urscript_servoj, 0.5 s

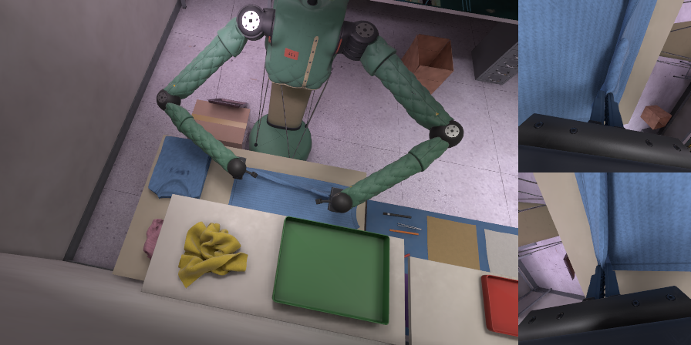R joints 48 46 -68 110 -100 102 -29, 595 -196 60, -39 0 -92, 92 0 -39, 4. L joints 84 50 -107 100 -80 85 -41, 684 283 107, -40 0 -92, -92 0 40, 4. Torso joints 739. Camera 1159 -47 1434, -38 -3 -93, -18 98 4
servoj([0.8439, 0.7982, -1.1858, 1.9216, -1.7405, 1.7824, -0.5086]) # right
rq_move(246) # right
servoj([1.4726, 0.8675, -1.8641, 1.7539, -1.3928, 1.4782, -0.7222]) # left
rq_move(246) # left
set_torso([0.739])

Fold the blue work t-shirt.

servoj([0.8878, 0.7695, -1.2613, 1.8168, -1.6619, 1.7764, -0.5516]) # right
rq_move(243) # right
servoj([1.3961, 0.7611, -1.8719, 1.5375, -1.3369, 1.5069, -0.8378]) # left
rq_move(242) # left
